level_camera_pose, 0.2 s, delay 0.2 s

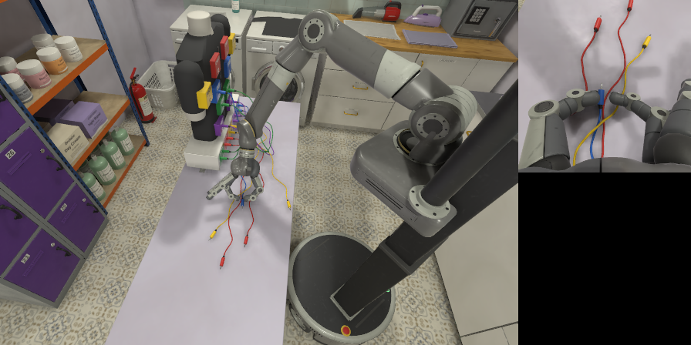R -41 860 581, -10 78 -62, -99 -14 -2, 15, tips 0 -20 157, 30 125 157, 0 18 160, -30 125 157. Base. Camera 887, 3 76 64, 100 -3 0
R490715395490578438401486498015t500500500i500500500m500500500r500500500 B500500500

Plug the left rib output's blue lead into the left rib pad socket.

R490720396490578438401485498015
